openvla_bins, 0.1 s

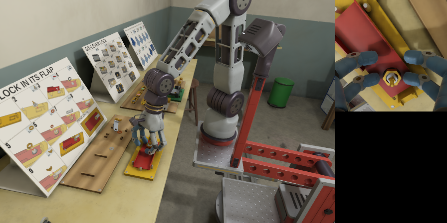R -78 133 809, -20 91 37, -70 -40 60, 34, tips 18 -25 131, 18 25 131, -18 25 131, -18 -25 131. Base. Camera 539, 8 -87 -49

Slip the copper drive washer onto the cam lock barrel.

128 127 127 128 127 128 68 128 128 128 128 128 128 128 128 128 128 128 128 128 128 128
